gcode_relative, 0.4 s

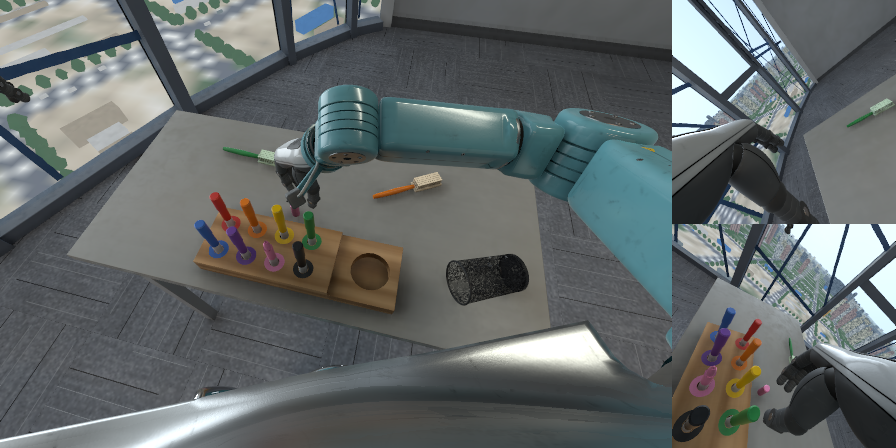R 450 -10 184, -5 -3 -100, 85 52 -6, 37, tips 15 21 125, 21 73 126, 4 73 126. L 559 410 308, 14 -3 -99, -98 17 -14, 96, tips 15 12 123, 21 -106 124, 4 -106 125. Base. Head -10 60. Camera 127 -12 616, 50 -9 -86, -18 -98 0

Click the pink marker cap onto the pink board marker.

T1 G91 G1 X67.7 Y21.8 Z-48.0 A2.3 B-3.3 C-0.1 S37.2
